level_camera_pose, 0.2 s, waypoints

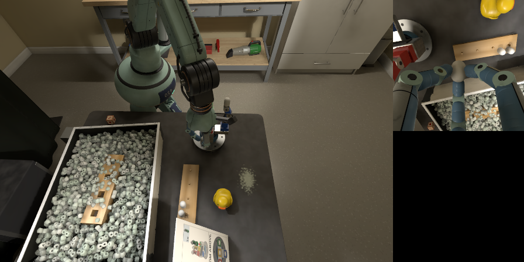R -6 552 370, 0 100 -3, -69 -2 -72, 16, tips 0 -18 147, 15 9 146, -11 6 145. Base. Camera 802, -4 81 59, 100 5 0
R498638342500600497431498428016t500500500i500500500m500500500 B500500500

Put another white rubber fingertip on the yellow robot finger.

R501628350500600498432498427001t501509496i490491494m503498498
